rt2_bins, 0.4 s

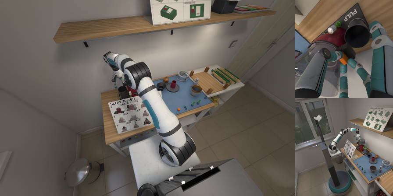R 734 131 231, 2 -23 -97, 100 1 1, 19, tips 0 -17 146, 89 -29 145, 10 14 146, -11 14 146, -89 -29 145. Base. Head -20 52. Camera 14 162 856, 58 -21 -79, -34 -94 0

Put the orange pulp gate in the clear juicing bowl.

0 128 128 128 128 128 128 235 128 119 133 128 128 128 134 135 133 123 135 133 128 128 128 128 128 128 128 128
